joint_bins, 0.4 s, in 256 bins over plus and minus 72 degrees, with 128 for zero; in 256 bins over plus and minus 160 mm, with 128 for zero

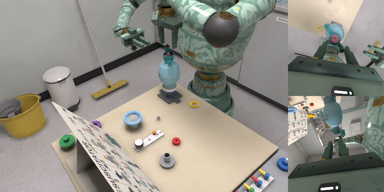R joints 20 64 -41 122 162 -50 -85, 336 -113 210, 0 100 -2, -100 0 1, 22. L joints 99 20 -78 125 141 -123 -24, 325 40 268, -1 -1 -100, 13 -99 1, 56. Torso joints 315. Base. Camera 881 707 712, -41 -66 -63, -80 59 -10

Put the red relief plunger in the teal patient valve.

128 128 128 128 128 128 128 50 123 131 126 129 122 129 129 130 128 128 128 128
